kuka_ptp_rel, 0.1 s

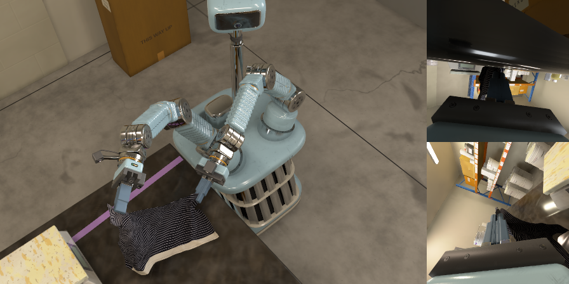R joints -16 -5 -52 47 -11 34 -134, 366 -713 1180, 72 -69 -4, -40 -36 -84, 3. L joints -86 51 -33 64 53 16 -40, 342 -472 934, 36 -90 -24, 93 37 0, 2. Torso joints 244. Camera 1017 -846 2250, -50 33 -80, 62 78 -6

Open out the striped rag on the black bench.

R: PTP_REL {A1 -5.11, A2 -0.92, A3 -2.52, A4 0.05, A5 -4.11, A6 0.28, A7 1.92}
R: GRIP(3.3)
L: GRIP(2.8)
